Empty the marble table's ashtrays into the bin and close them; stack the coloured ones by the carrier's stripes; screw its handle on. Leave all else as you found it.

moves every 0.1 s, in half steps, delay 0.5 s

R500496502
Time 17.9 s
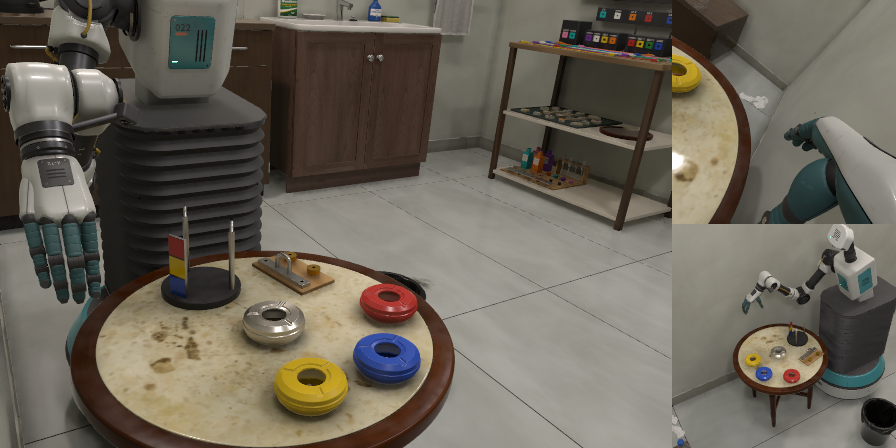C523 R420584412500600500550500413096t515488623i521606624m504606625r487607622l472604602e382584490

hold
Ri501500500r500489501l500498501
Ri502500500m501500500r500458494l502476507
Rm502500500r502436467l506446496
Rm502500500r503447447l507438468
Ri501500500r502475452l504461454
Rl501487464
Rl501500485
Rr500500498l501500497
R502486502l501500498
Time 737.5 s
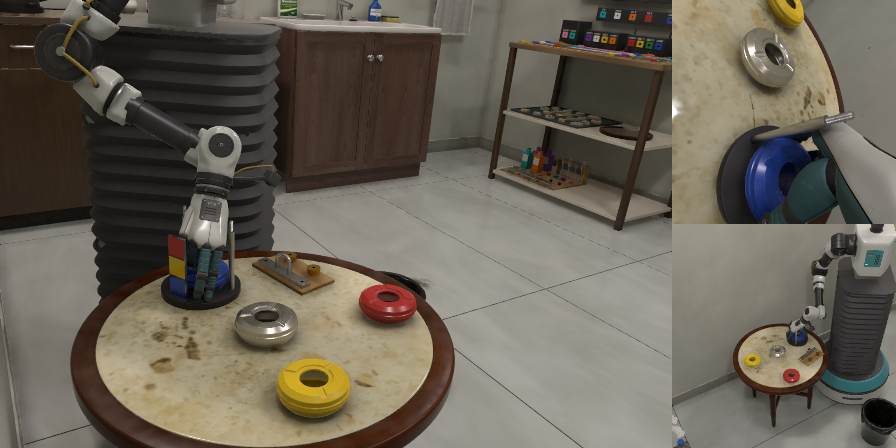C523 R443621482478597510514514402096t515487623i523607624m506606625r490541563l478540557e380534517

R502490500l500499501
R502470500
R502448500
R500426500
R500412502
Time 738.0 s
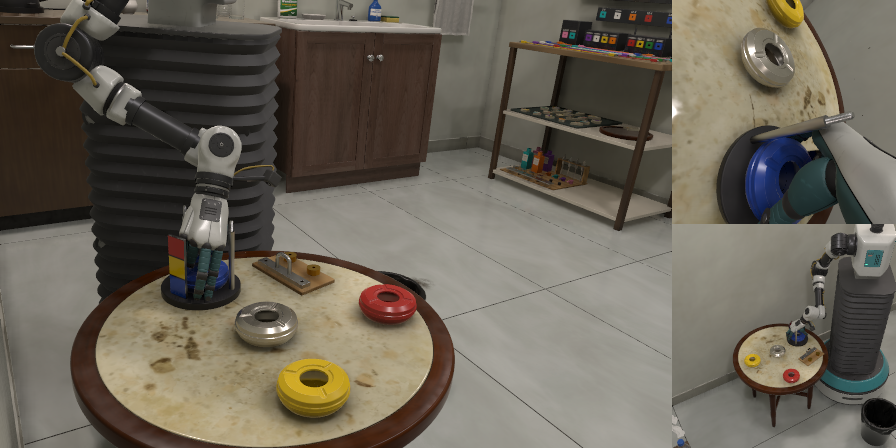C523 R443621482478597510514514402096t515487622i524606624m506606625r490541566l479540559e380534517

R502404502
R506406498500498502500
R516424482500492502500
R528442464500488500500
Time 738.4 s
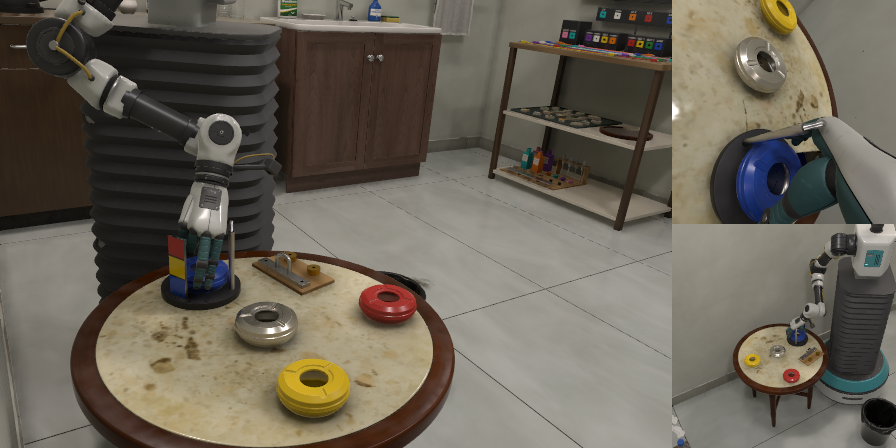C523 R443614481478597510514514402096t515488623i524606624m506606625r490540566l479539560e378532514

R542464448500482500500
R558488430500474500500
R568504416500470502500
R572508410500468500500
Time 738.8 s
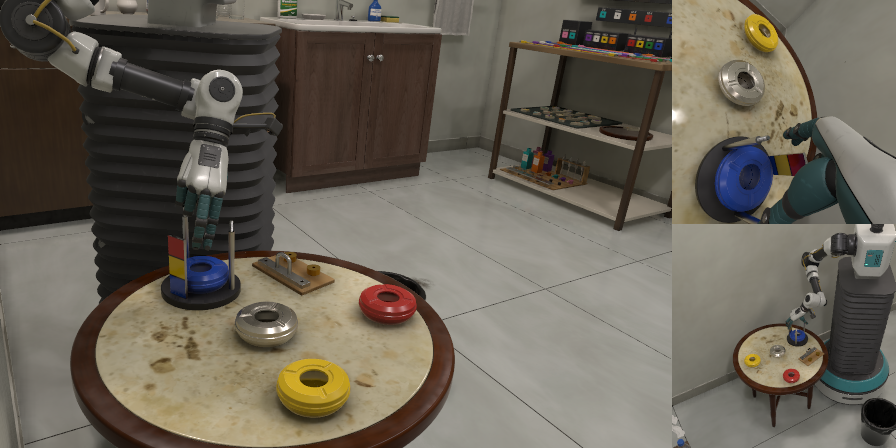C523 R444595481478597510515514402096t515488623i524606624m506606625r490540566l479539560e373522503

R574508408498468500500
R572508408498468500500
R570510408500468498500
R570510408500466498500
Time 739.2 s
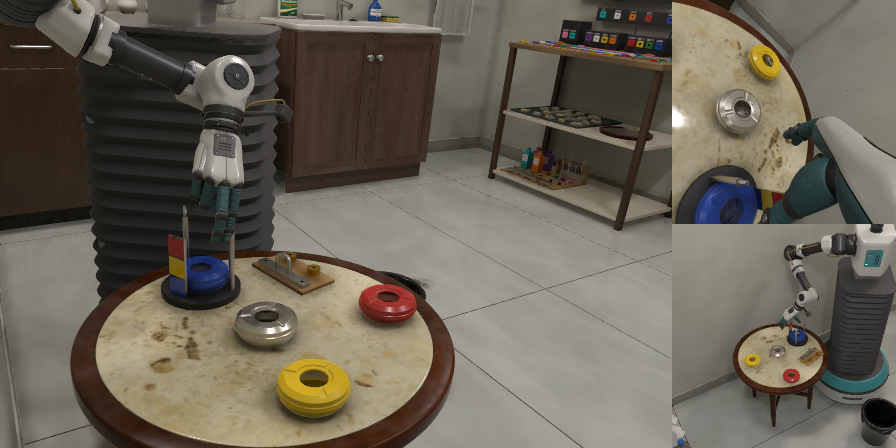C523 R453590468476597506530514406096t515488623i524606624m506606625r490540566l479539560e383505476

R570510408498466498500
R570510410498466500500
R568512410498468500500
R568516410498468498500
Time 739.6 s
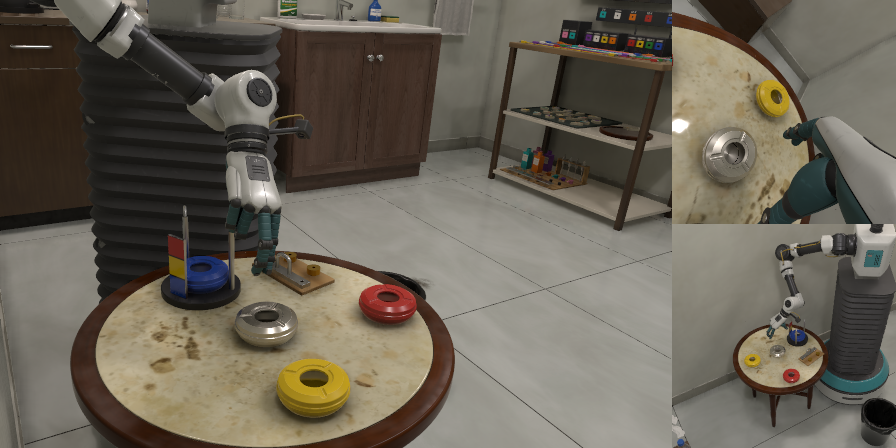C523 R468592449475597501550514415096t515488623i524606624m506606625r490540566l479539560e399496463

R560530420498470498500
R546558442498478500500
R530576468498486500500
R516572492
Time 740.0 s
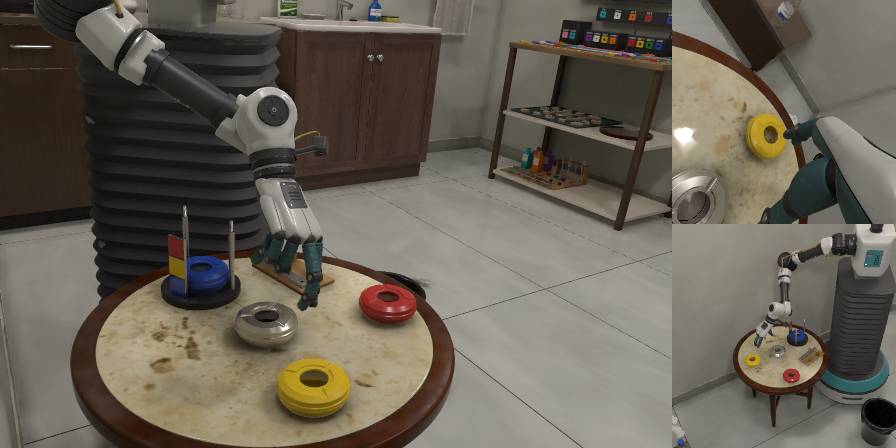C523 R482595429475597496569515429096t515488623i524606624m506606625r490540566l479539560e405507467

R504548506498496500500
R500524510
hold
hold
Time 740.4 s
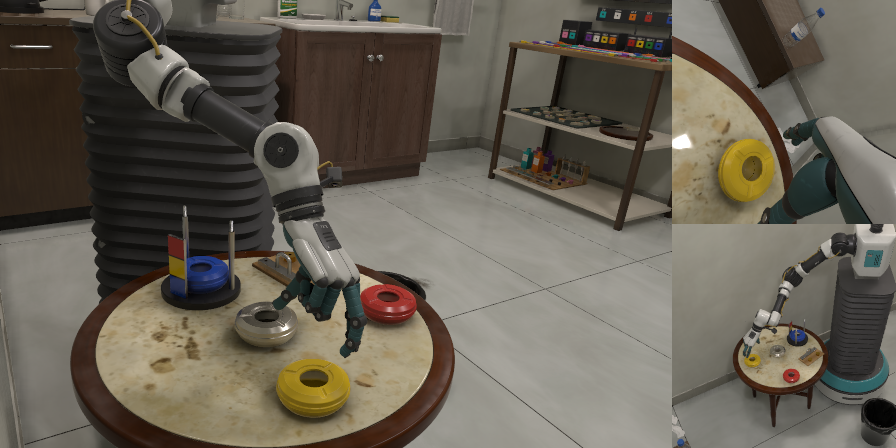C523 R493603412477597491580514442096t515488623i524606624m506606625r490540566l479539560e421522474

hold
hold
hold
R496494504
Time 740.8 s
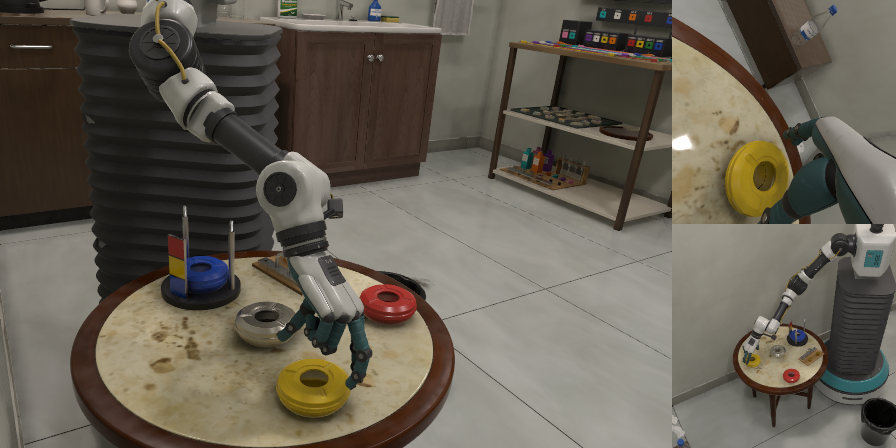C523 R495612412477597490582514444096t515488623i524606624m506606625r490540566l479539560e432529480

hold
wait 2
R498510500
R498526500
R500532504
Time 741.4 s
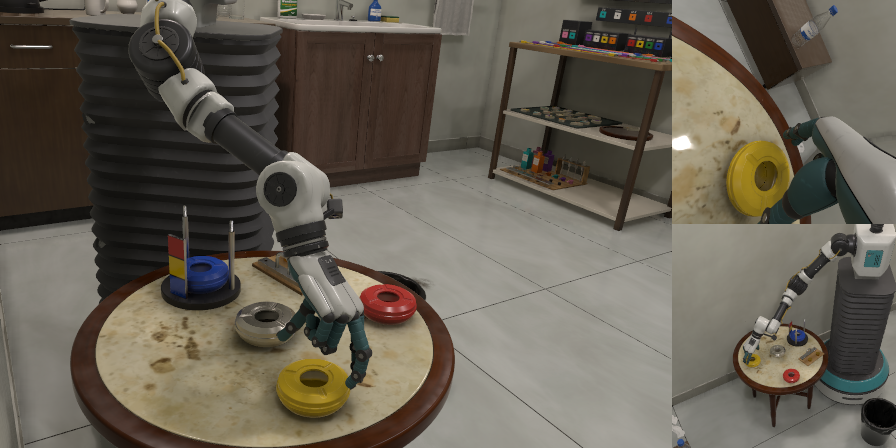C523 R495612412477597490582514444096t515488623i524606624m506606625r490540566l479539560e431529481

R500530504
R500524502
R500520502
R498512502
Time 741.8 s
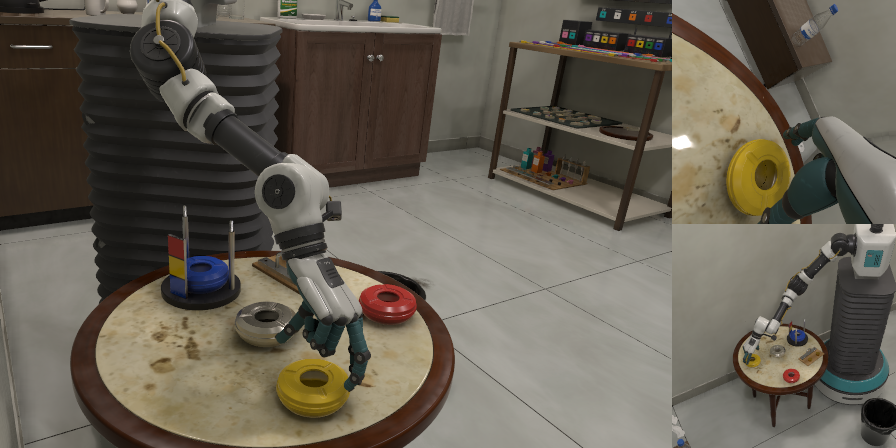C523 R494614412477597490582514444096t515488623i524606624m506606625r490540566l479539560e432530481

R498508504
R496506506
R496502506
R496498504
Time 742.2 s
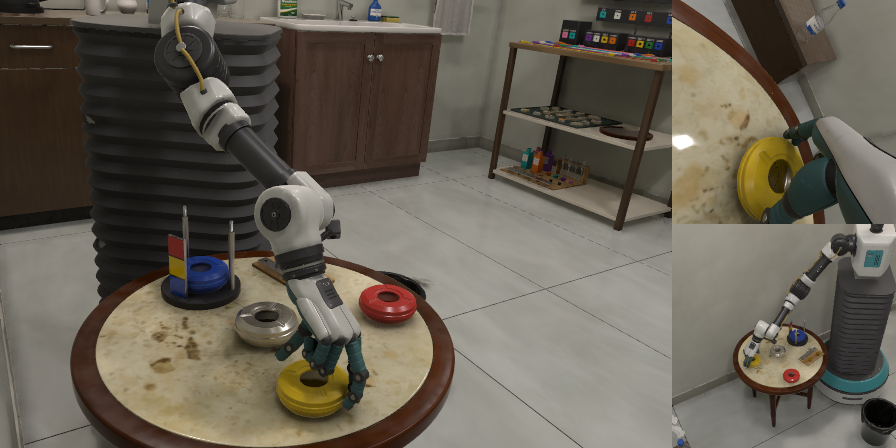C523 R494620412477597490582514444096t515488623i524606624m506606625r490540566l479539560e440531484

Ri500499500
hold
hold
hold
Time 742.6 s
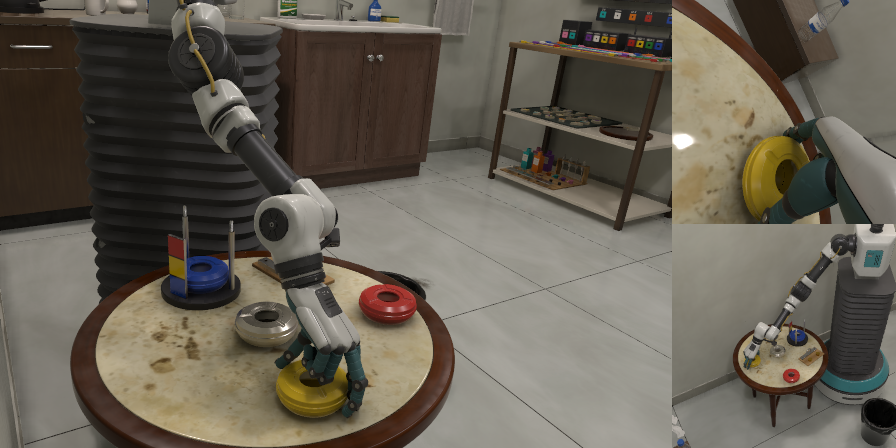C523 R494624412477597490582514444096t515488623i524607624m506606625r490540566l479539560e445531485

hold
hold
R498492504
hold
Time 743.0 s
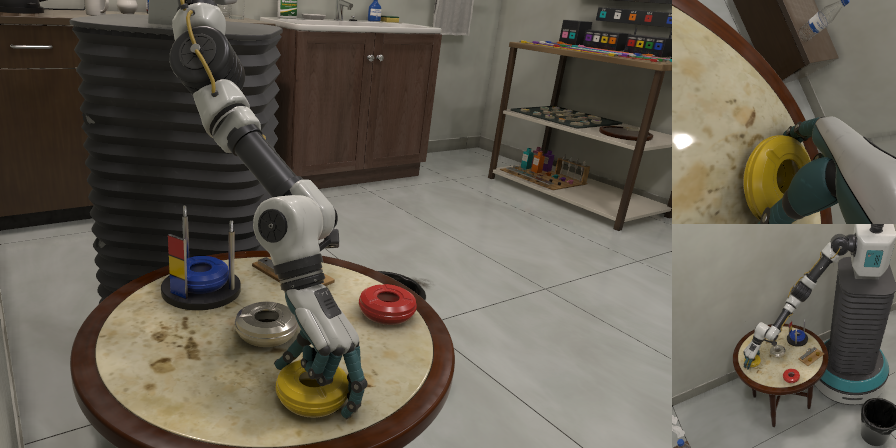C523 R494624412477597490582514444096t515488623i523606624m506606625r490540566l479539560e446531486

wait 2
Rt500505502i500497501m500498500
Rt500514502i500490501m500488500
hold
Rt500501500i500497501m500489500
